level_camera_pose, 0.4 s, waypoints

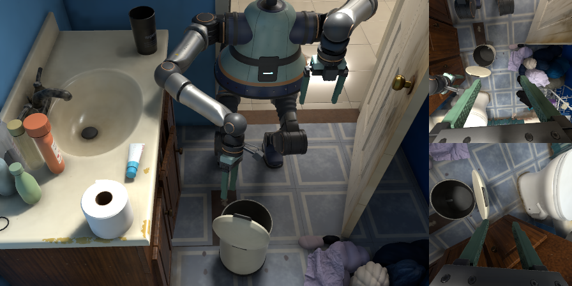R 46 1016 691, -7 92 -37, -50 -36 -79, 47. L 292 734 807, 0 100 0, 100 0 3, 80. Camera 1658, 0 75 66, 100 0 0
R511754423493592463450464421047 L573683452500600500600500503080

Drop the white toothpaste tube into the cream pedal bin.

R487726424495594466420476445047
